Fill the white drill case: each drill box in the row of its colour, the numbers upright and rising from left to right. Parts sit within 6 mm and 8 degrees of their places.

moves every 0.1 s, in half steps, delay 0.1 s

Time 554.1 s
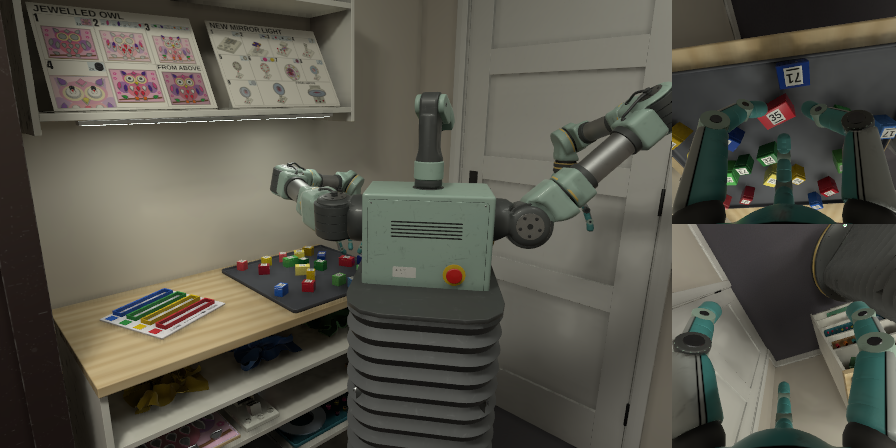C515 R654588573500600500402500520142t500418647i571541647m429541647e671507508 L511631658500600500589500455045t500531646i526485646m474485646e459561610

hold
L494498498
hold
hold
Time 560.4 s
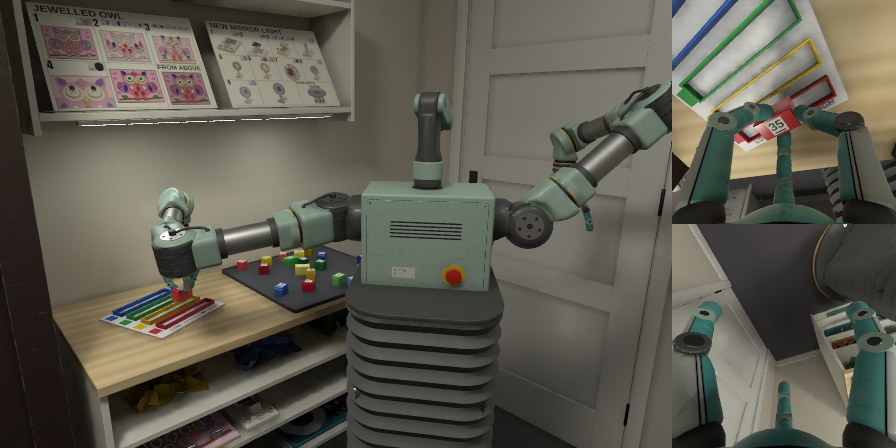C515 R654588573500600500402500520142t500418647i571541647m429541647e671507508 L391628564501600500553500585029t500522645i520489646m480489646e411581498

L518492473499492502500e509492472
L519496472e509488472
L515498477500494500500
hold
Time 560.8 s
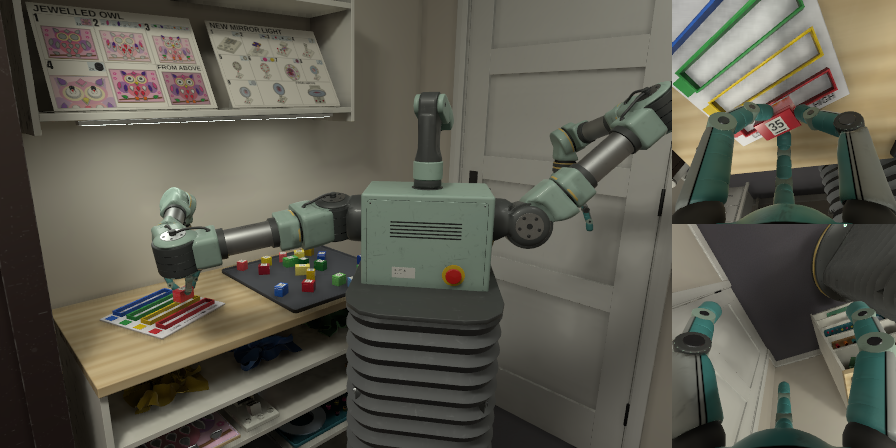C515 R654588573500600500402500520142t500418647i571541647m429541647e671507508 L393627560500600500550501587029t500522645i520489646m480489646e412580494

L506498492
L504500495
hold
hold
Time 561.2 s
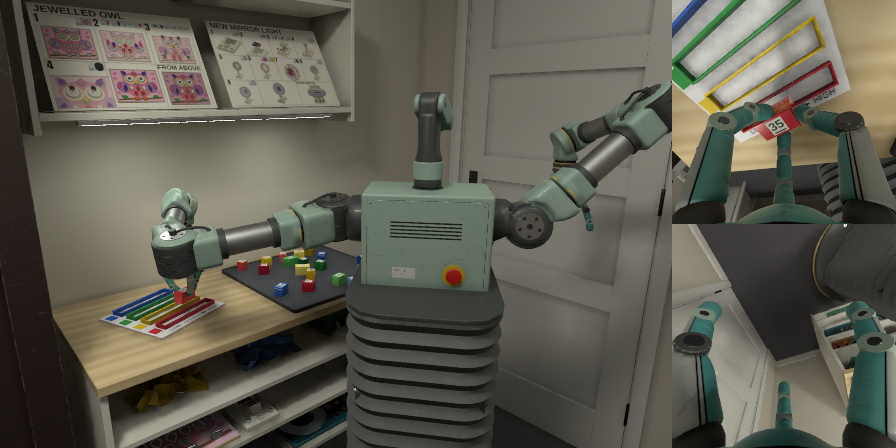C515 R654588573500600500402500520142t500418647i571541647m429541647e671507508 L394627559500600499549500587029t500522645i520489646m480489646e413580493

hold
L501510496
L501524496
L501534496
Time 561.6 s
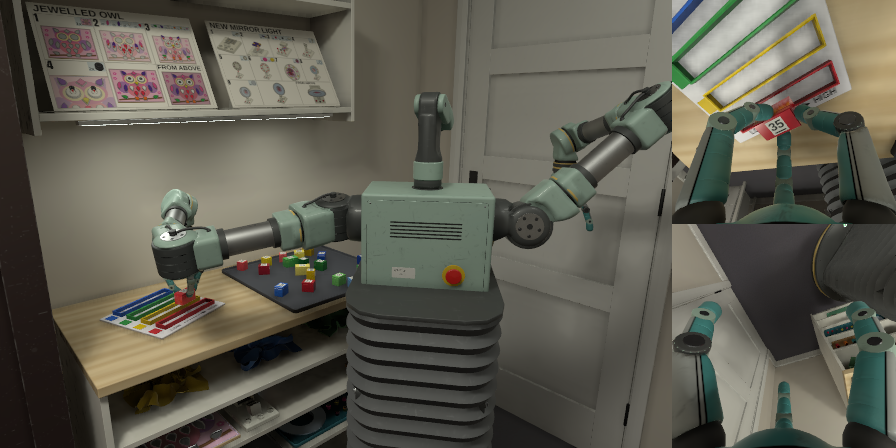C515 R654588573500600500402500520142t500418647i571541647m429541647e671507508 L394629559500600500549500587029t500522645i520489646m480489646e413581493

L502536497
L501534498
L501532498
L501526498e503522502
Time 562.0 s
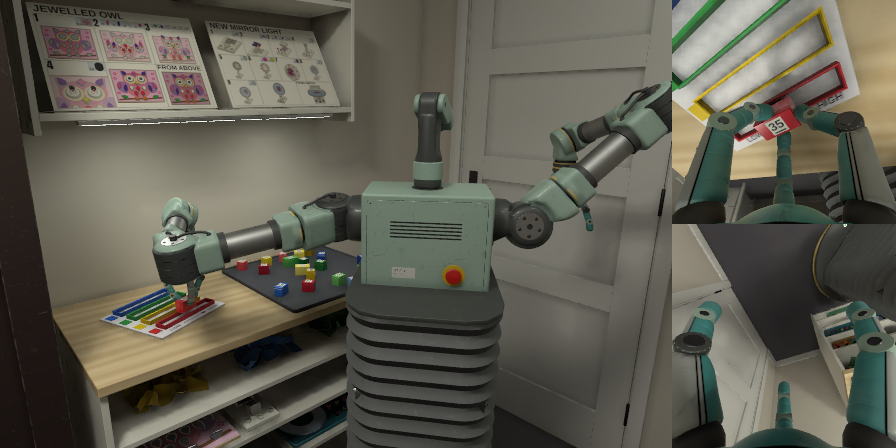C515 R654588573500600500402500520142t500418647i571541647m429541647e671507508 L394634559500600499549500587029t500522645i520489646m480489646e413583492

L500518497
L501510498
L501504498t500496499m511503496
hold
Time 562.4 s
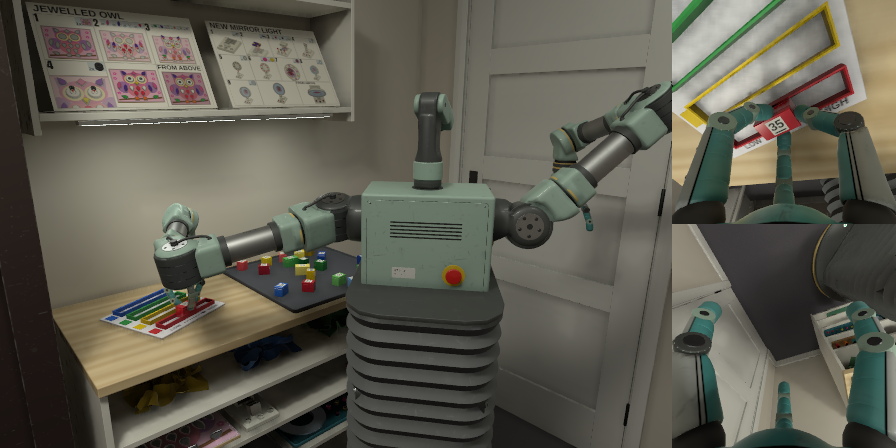C515 R654588573500600500402500520142t500418647i571541647m429541647e671507508 L394637559500600499549500587029t500522645i520489646m480489646e414586492

hold
Lt500497499i491502497m508503497
L500498497t500499499i497501499m503501499
L500496497t500501500i501500500m499500500
L500492497t500502500i502499500m498499500
L501478498t500503500i502498500m498498500
L507462500500498500500t500501500i500499500m500499500
L530450513500482500500t500505500i504498500m496498500
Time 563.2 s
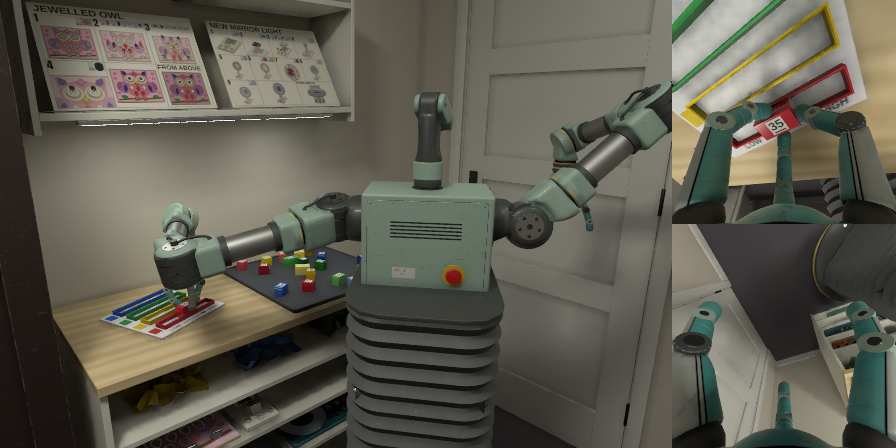C515 R654588573500600500402500520142t500418647i571541647m429541647e671507508 L394636559500600499549500587034t500525646i522487646m478487646e414584492

L560448531500462500500i504498500m496498500
L592456550500438500500t500505500m496498500
L619468565500420500500t500503501
L637478574500408500500i501499501
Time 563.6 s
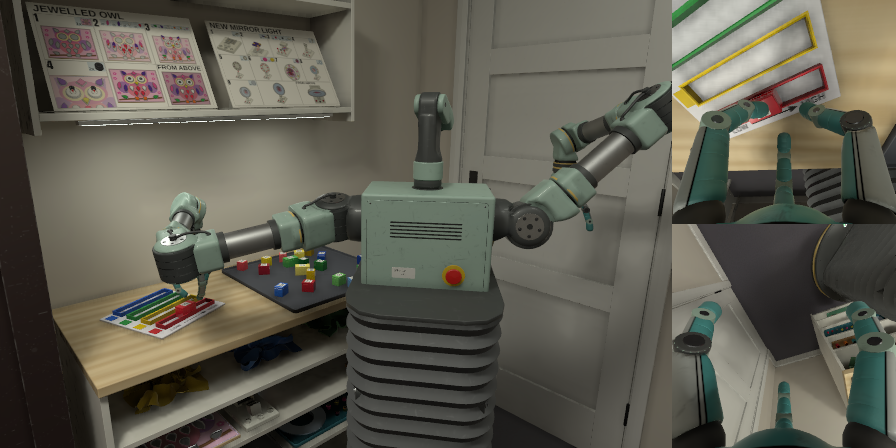C515 R654588573500600500402500520142t500418647i571541647m429541647e671507509 L403629564500600499530500595043t500530646i526485646m474485646e412584497

L647484577500402500500
L650488580500398500500i501499500m499499500
L653490579502398501500e484534639
L647494577502400501500
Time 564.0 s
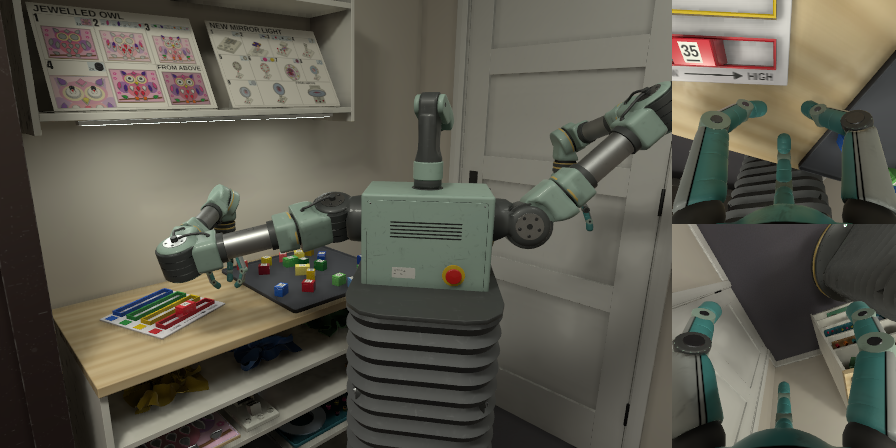C515 R654588573500600500402500520142t500418647i571541647m429541647e671507508 L426627576500600499479501598045t500531647i526484647m474485646e408589515

L640496574503406500500
L623498566501414498500
L607498557501424498500e502472622
L594500549501432498500e501438607
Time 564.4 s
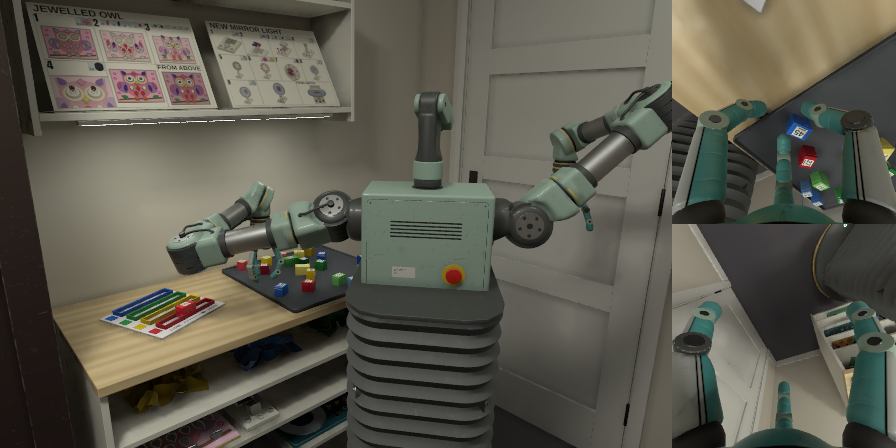C515 R654588573500600500402500520142t500418647i571541647m429541647e671507508 L445627587499600500439500580046t500531647i527484646m473484646e408590532

L586502546501438498500e498394594
L586504546501438498500
L590508546502438497500
L587514544501442496500e533366606
